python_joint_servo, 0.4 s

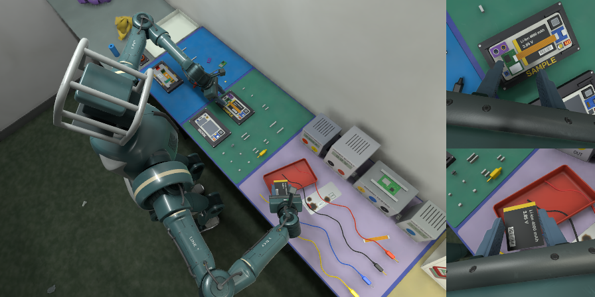R joints 37 89 -59 104 -42 45 -81, 415 -343 85, 34 69 -64, 90 -44 1, 53. L joints 96 57 -114 129 -121 57 56, 414 169 71, 38 -19 -91, -45 -89 0, 51. Torso joints 415. Base. Camera 199 -543 1110, 8 41 -91, 88 -45 -12
right.servo_j([0.643, 1.562, -1.024, 1.808, -0.730, 0.790, -1.407])
right.gripper.move(0.053)
left.servo_j([1.667, 0.989, -1.983, 2.257, -2.115, 1.003, 0.970])
left.gripper.move(0.051)
torso.move(0.415)
base.move(0.000, 0.000, 0.000)

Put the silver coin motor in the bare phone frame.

right.servo_j([0.666, 1.468, -1.004, 2.031, -0.992, 0.752, -1.147])
right.gripper.move(0.048)
left.servo_j([1.682, 1.198, -2.025, 2.118, -1.874, 0.721, 0.280])
